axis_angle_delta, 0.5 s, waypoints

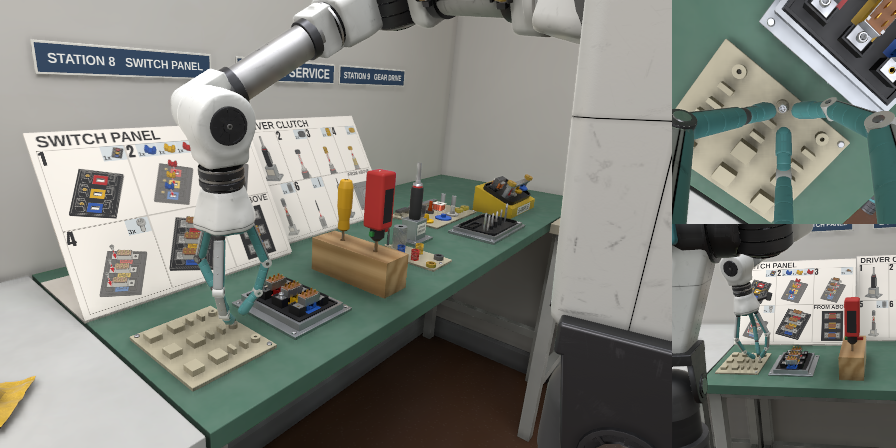R 498 -95 39, 7 -12 -99, -100 -4 -7, 17, tips 0 -15 200, 13 7 200, -13 7 200. Camera 32 340 377, 52 -80 -30, -83 -55 4

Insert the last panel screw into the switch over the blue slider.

position: 0.1 0.0 -1.4; rotation: -0.77 0.60 -0.24 0.1; thumb: 0.0 0.1 0.0; index: 0.0 0.0 0.0; middle: 0.0 0.0 0.0
